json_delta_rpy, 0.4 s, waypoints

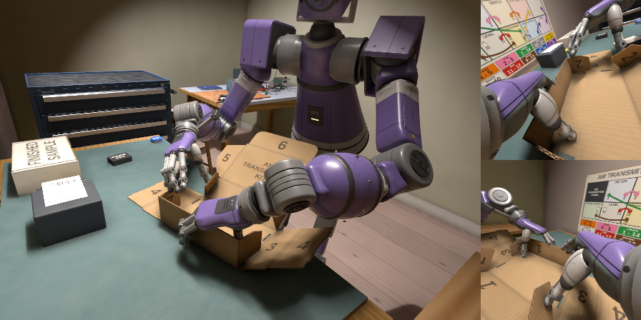R 496 -100 87, 15 57 -80, 93 19 31, 96, tips 15 -13 123, 21 106 124, 4 107 125, -12 107 121. L 574 29 36, -12 -25 -96, -52 84 -15, 88, tips 16 5 124, 20 -98 125, 4 -96 125, -12 -94 122. Base. Camera 917 334 419, -74 -53 -41, -60 80 5

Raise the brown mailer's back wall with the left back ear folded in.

{"right": {"position": {"x": -8.7, "y": 32.4, "z": -18.5}, "rotation": {"roll": -0.1, "pitch": -0.2, "yaw": 4.1}, "thumb": {"thumb_x": 0.2, "thumb_y": 0.7, "thumb_z": 0.1}, "index": {"index_x": 0.0, "index_y": 0.0, "index_z": 0.2}, "middle": {"middle_x": 0.0, "middle_y": 0.6, "middle_z": 0.0}, "ring": {"ring_x": -0.1, "ring_y": 0.0, "ring_z": 0.0}}, "left": {"position": {"x": -3.0, "y": 0.1, "z": -13.8}, "rotation": {"roll": -1.5, "pitch": -0.4, "yaw": -0.1}, "grip": 0.90, "thumb": {"thumb_x": -0.5, "thumb_y": -2.5, "thumb_z": 0.5}, "index": {"index_x": 1.0, "index_y": -0.4, "index_z": 0.2}, "middle": {"middle_x": 0.0, "middle_y": -1.4, "middle_z": 0.0}, "ring": {"ring_x": 0.0, "ring_y": 0.2, "ring_z": 0.0}}, "base": {"forward": -0.1, "left": 0.1, "turn_left": 0.0}}
